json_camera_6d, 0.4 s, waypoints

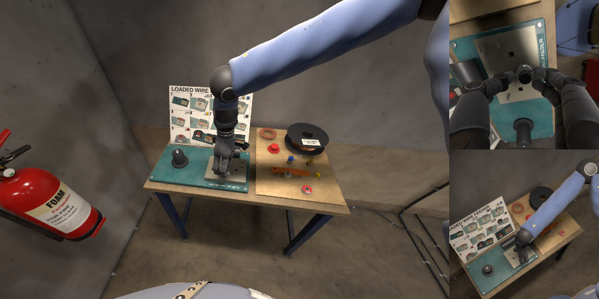R 4 71 689, 0 71 70, -40 65 -65, 34, tips 0 -29 177, 15 28 178, -15 27 178. Camera 613, 0 -71 -71
{"arm": {"position": [0.004, 0.071, 0.689], "rotation": [0.918, 0.278, -0.283, -0.397, 0.647, -0.652], "gripper": 0.034, "thumb": [0.000, -0.029, 0.177], "index": [0.015, 0.028, 0.178], "middle": [-0.015, 0.027, 0.178]}}

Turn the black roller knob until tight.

{"arm": {"position": [0.004, 0.071, 0.689], "rotation": [0.931, -0.261, 0.255, 0.365, 0.654, -0.663], "gripper": 0.035, "thumb": [0.000, -0.029, 0.177], "index": [0.015, 0.028, 0.178], "middle": [-0.015, 0.027, 0.178]}}
